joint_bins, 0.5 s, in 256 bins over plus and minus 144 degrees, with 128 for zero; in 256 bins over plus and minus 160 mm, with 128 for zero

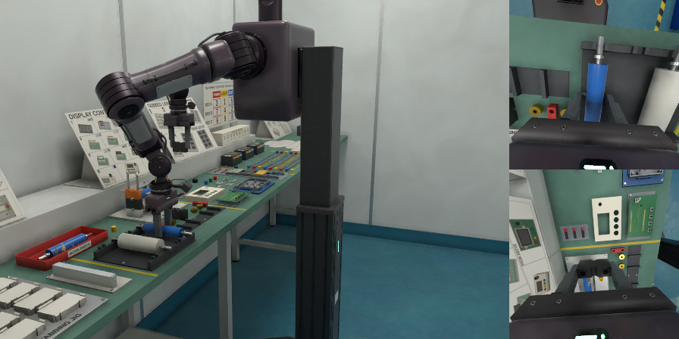R joints 103 38 -115 98 -71 8 59, 495 -184 229, 0 0 -100, -100 0 0, 57. L joints 66 48 -111 108 -56 -26 145, 336 193 31, 0 0 -100, 0 100 0, 43. Torso joints 851. Base. Camera -420 1302 525, 37 -90 -22, -93 -38 -1

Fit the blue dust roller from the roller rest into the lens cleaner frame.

128 128 128 128 128 128 128 108 128 128 128 128 128 128 128 52 128 128 128 128
